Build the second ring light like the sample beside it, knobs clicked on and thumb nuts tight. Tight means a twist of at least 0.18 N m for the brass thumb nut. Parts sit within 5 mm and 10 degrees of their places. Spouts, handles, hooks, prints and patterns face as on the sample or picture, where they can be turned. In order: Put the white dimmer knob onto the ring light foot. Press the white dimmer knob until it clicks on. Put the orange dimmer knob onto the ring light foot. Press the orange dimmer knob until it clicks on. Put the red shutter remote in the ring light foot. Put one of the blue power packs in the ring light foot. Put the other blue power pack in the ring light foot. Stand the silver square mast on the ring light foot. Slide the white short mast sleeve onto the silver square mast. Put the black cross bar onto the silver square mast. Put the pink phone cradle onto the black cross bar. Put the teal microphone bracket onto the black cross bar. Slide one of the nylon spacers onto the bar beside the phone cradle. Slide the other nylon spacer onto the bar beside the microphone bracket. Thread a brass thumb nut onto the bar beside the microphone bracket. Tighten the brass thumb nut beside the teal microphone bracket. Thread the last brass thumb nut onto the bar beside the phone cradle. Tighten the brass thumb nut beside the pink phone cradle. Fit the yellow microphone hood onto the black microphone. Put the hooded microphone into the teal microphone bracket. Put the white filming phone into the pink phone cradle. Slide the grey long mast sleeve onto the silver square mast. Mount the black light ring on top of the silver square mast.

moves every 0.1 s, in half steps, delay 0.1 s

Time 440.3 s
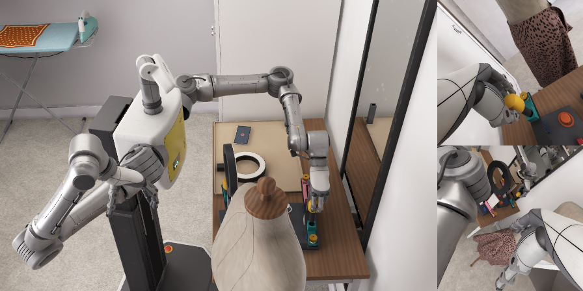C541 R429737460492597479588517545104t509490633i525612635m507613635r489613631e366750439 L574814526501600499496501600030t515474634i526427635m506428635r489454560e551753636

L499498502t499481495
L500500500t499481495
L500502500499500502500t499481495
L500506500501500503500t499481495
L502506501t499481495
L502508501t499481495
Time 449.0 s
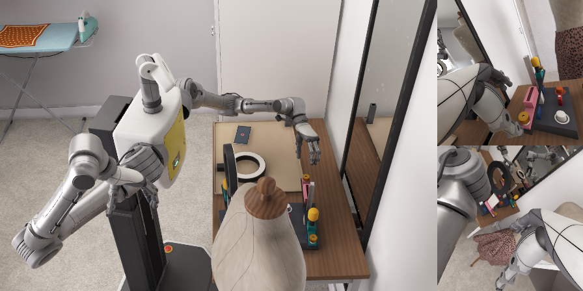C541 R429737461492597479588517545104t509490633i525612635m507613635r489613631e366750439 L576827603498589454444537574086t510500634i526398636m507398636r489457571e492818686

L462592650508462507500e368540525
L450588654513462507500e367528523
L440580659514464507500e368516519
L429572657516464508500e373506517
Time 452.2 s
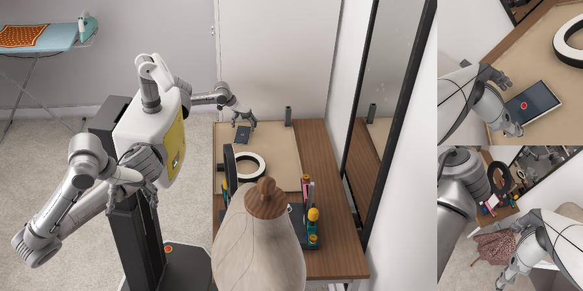C541 R428737461492597479588517545104t509490633i525612635m507613635r489613631e366750439 L517867704500600500402500519086t510500634i526398636m507398636r489457571e409815690

L498536495
L499530497
L500522500
L502512501
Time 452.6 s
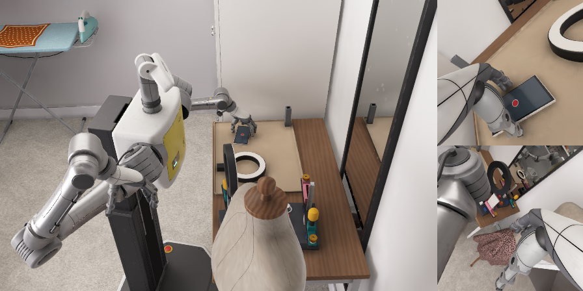C541 R428737461492597479588517545104t509490633i525612635m507613635r489613631e366750439 L516874704500600500402500519086t510500634i526398636m507398636r489457571e409817687

hold
Lm500499500
hold
L500500500t500501500i500501500m500501500
Lt500497500i500504500m500505500
hold
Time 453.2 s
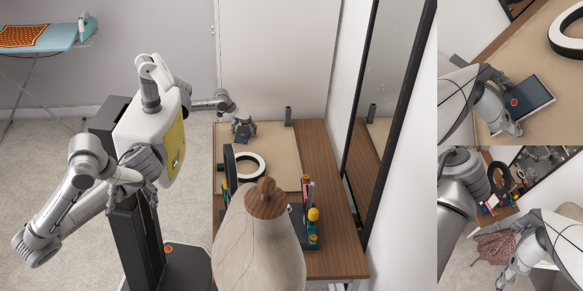C541 R428737461492597479588517545104t509490633i525612635m507613635r489613631e366750439 L516874704500600500402500519084t510500634i526400636m507400636r489457571e409818687

Li500504500m500505500
Lt500498500i500504500m500505500
Lt500498500i500504500m500505500
Li500504500m500505500
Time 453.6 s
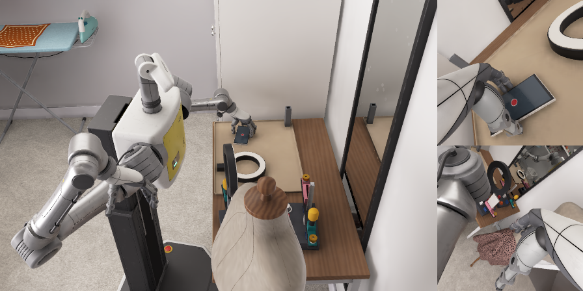C541 R428737461492597479588517545104t509490633i525612635m507613635r489613631e366750439 L516874704500600500402500519074t511496634i526405636m507406636r489457571e409818687

Lt500498500i500504500m500505500
Lt500498500i500504500m500505500
Lt500498500i500504500m500499500
Lt500501500i499500500m500501500
Lt500488500i499505500m500507499r500500499
Lt501474498i499512499m500514497r500500497
Lt502465495i499517498m500517496
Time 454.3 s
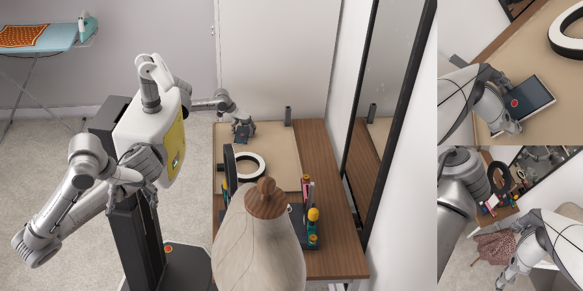C541 R428737461492597479588517545104t509490633i525612635m507613635r489613631e366750439 L516874704500600500402500519068t511494634i525409636m507409635r489457570e409818687

L500498500t502466495r500500497
L500490500t502465494i499519498m499519496r500500497e501502498
L500478500t502465494r500500497
L502464501t502465495r500499497
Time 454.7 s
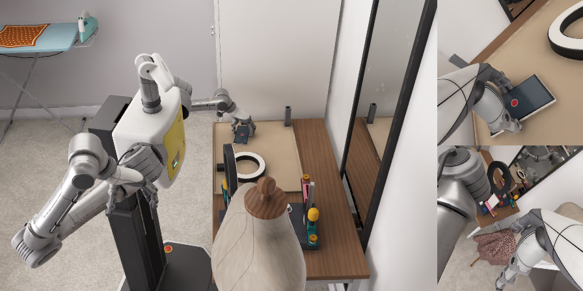C541 R428737461492597479588517545104t509490633i525612635m507613635r489613631e366750439 L516873704500600500402500519066t512492634i526410636m507410635r489457566e409818687

L503454499t502464495i498518498r500499497
L514444490t502464494r500499497
L526438480t502464494i498517498r500499497
L544430467t502464494r500499498
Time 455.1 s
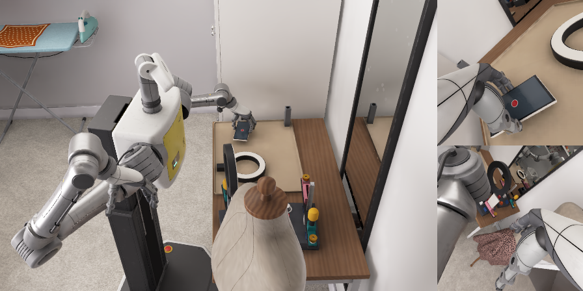C541 R428737461492597479588517545104t509490633i525612635m507613635r489613631e366750439 L518863702500600500402500519066t511493634i526411636m507411635r489455562e410815691

L558426457t502464494r500499499
L564424451t502464494r500499499e565506525
L567426447t502464494
L567428447t502464494
